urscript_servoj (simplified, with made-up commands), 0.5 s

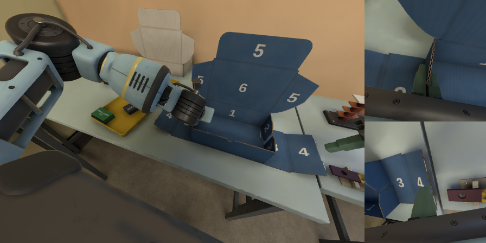R joints 122 61 -82 95 108 -82 34, 547 -306 71, 3 39 -92, -1 -92 -39, 0. L joints 138 28 -115 116 47 -70 100, 580 95 28, 68 -2 -73, -4 -100 0, 2. Torso joints 296. Base. Head 22 49. Camera 219 29 393, 61 24 -76, 37 -93 0
right: servoj([2.1323, 1.0670, -1.4306, 1.6496, 1.8785, -1.4336, 0.5900])
right: rq_move(255)
left: servoj([2.4088, 0.4814, -2.0075, 2.0244, 0.8228, -1.2151, 1.7526])
left: rq_move(250)
set_torso([0.296])
set_base([0.000, 0.000, 0.0000])
set_head([0.3822, 0.8588])

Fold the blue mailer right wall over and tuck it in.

right: servoj([2.0739, 1.0921, -1.4276, 1.5986, 1.9087, -1.4176, 0.5095])
left: servoj([2.4013, 0.4743, -2.0157, 2.0187, 0.8086, -1.2220, 1.7604])
left: rq_move(255)
set_head([0.3798, 0.8583])
